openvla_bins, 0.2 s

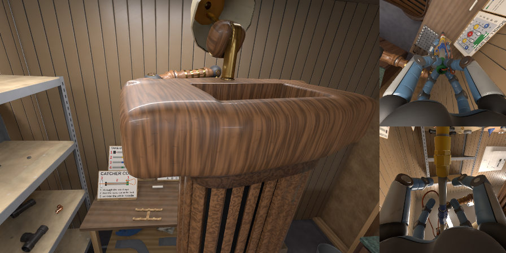R 142 155 1338, -93 10 -36, 30 -38 -88, 70, tips 0 -45 179, 44 0 179, 0 45 179, -44 0 179. L 145 -85 1233, -5 92 38, -100 -8 6, 21, tips 0 16 178, 19 3 177, -2 -24 179, -21 -2 177. Base. Camera 1127, 5 -92 -39

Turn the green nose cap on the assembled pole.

127 134 130 128 128 128 91 128 128 128 128 128 128 128 128 128 128 128 128 128 128 128 128 128 128 8 128 128 128 128 128 128 128 128 128 128 128 128 128 128 128
